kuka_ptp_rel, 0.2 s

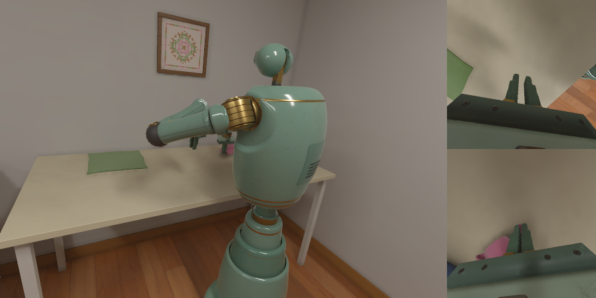R joints 86 44 -112 77 101 -68 -94, 544 -331 43, 11 -6 -99, 48 88 0, 3. L joints 69 29 -68 118 109 -129 35, 421 86 195, 18 -6 -98, -98 0 -18, 13. Torso joints 360. Base. Camera -387 863 564, 59 -75 -31, -76 -64 11

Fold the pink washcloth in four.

R: PTP_REL {A1 2.65, A2 1.19, A3 0.71, A4 2.54, A5 4.84, A6 -4.66, A7 2.19}
R: GRIP(1.2)
L: PTP_REL {A1 -0.73, A2 0.96, A3 1.24, A4 0.50, A5 -0.05, A6 0.86, A7 -1.23}
L: GRIP(15.6)
